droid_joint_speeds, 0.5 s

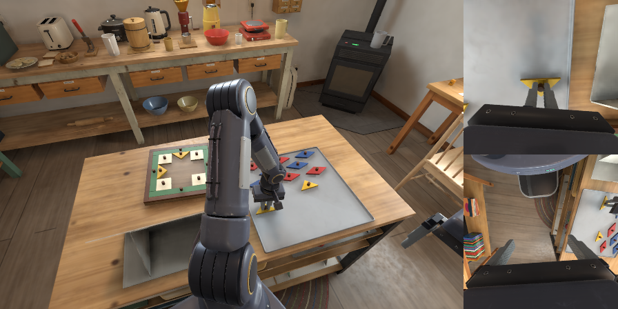R joints -46 24 -4 87 -13 83 45, 377 2 398, 0 0 -100, 0 100 0, 110. L joints 47 39 10 112 -55 26 78, 345 412 30, 0 0 -100, -93 37 0, 12. Torso joints 587. Base. Head 62 46. Camera 11 71 802, 33 61 -72, 88 -47 0

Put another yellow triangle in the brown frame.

[0.00, 0.00, 0.00, 0.00, 0.00, 0.00, 0.00, 0.00, 0.20, -0.27, 0.21, -0.01, 0.29, 0.23, -0.39, 0.93, 0.000, 0.000, 0.000, 0.000, 0.00, 0.00]
